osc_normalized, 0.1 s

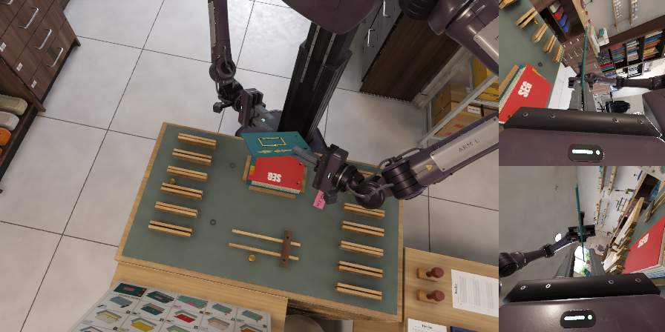R 322 74 155, 23 90 37, 43 25 -87, 26. L 371 200 214, 5 -96 -26, -44 -25 86, 2. Base. Camera 770 323 988, -34 -22 -91, -65 76 6

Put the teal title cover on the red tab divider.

[0.000, 0.000, 0.000, 0.000, 0.000, 0.000, 0.53, 0.001, -0.001, 0.002, 0.000, 0.000, 0.000, 1.00, 0.000, 0.000, 0.000]
